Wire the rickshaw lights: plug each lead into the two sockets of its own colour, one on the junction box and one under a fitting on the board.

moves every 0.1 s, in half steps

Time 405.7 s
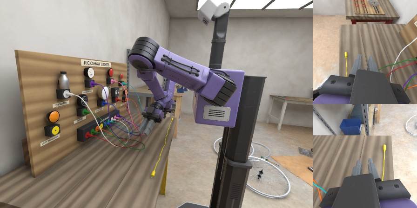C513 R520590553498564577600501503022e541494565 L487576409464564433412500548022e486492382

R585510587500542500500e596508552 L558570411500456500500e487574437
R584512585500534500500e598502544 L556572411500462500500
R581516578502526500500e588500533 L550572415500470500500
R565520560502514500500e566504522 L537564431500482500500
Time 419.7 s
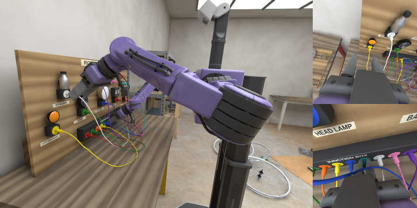C513 R426592492425564516522501598012e512511537 L432527376425564516521500598045e534519317

R506498499502500498510
R506498499502500498507
R508494498500500500500
R527488493
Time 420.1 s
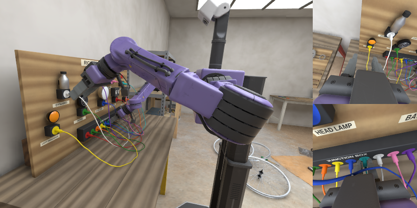C513 R427591492425564517522500598019e513510537 L432527376425564516522500598045e534519317

R553478487
R582474482
R602474478
R614478477e515464513
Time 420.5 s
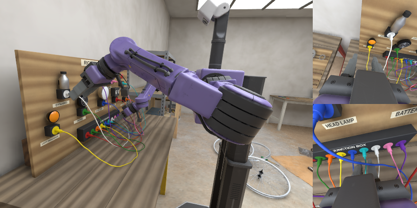C513 R439587489425564516522501598019e515504540 L432527376425564516522500598045e534519317

R615476475e514464509
R607462476e516458507
R598442478e519446504
R582418484e528436509
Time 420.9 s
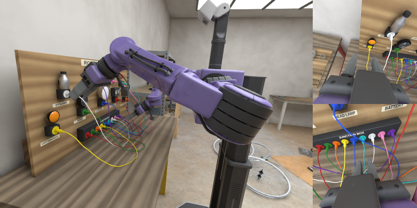C513 R459581484425564516521501598019e518496541 L432527376425564516522500598045e534519317

R569404486502500500526e535434511
R555394489e542434516
R545392491
R533400493
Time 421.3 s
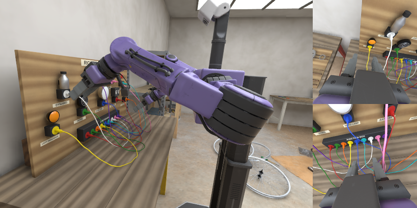C513 R470563482425564516521500598045e525485544 L432527376425564516522500598045e534519317

R525416495
R516446497
hold
R500494500
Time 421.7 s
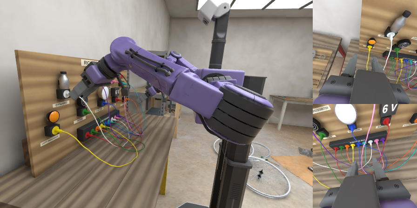C513 R473552481425564516521500598045e530479546 L432527376425564516522500598045e534519317

hold
hold
hold
hold
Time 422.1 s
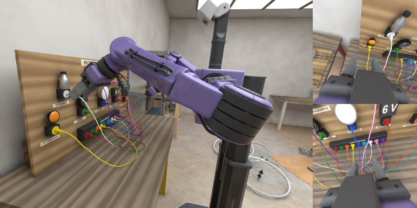C513 R473552481425564516521500598045e530479546 L432527376425564516522500598045e534519317

hold
hold
hold
hold
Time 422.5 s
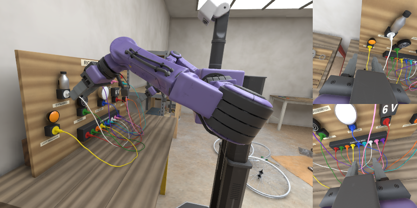C513 R473552481425564516521500598045e530479546 L432527376425564516522500598045e534519317

hold
hold
hold
hold
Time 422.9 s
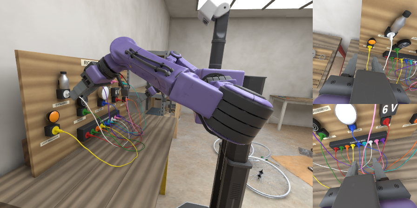C513 R473552481425564516521500598045e530479546 L432527376425564516522500598045e534519317

hold
hold
hold
hold
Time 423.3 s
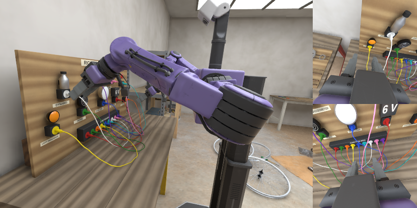C513 R473552481425564516521500598045e530479546 L432527376425564516522500598045e534519317

hold
hold
hold
hold
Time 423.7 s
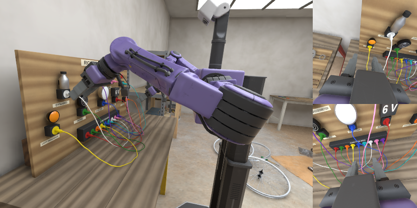C513 R473552481425564516521500598045e530479546 L432527376425564516522500598045e534519317

done
